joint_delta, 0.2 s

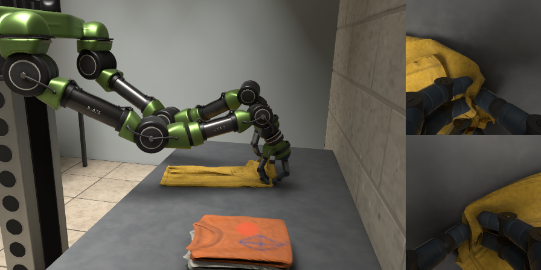R joints -14 55 50 -7 -70 -154, 786 -30 820, -7 15 -99, -99 14 9, 7, tips 0 -12 144, 12 13 145, -12 12 146. L joints -14 51 68 -13 -82 -156, 763 71 876, -2 -6 -100, 98 19 -3, 0, tips 0 9 143, 12 -9 145, -12 -8 145. Torso joints 439. Base. Camera 677 -1136 1268, -11 96 -26, 99 12 1

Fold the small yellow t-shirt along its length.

R500498510500495496499t500500500i500499500m500499500 L500500500500500500499t500495498i500504499m500503498 B500500500
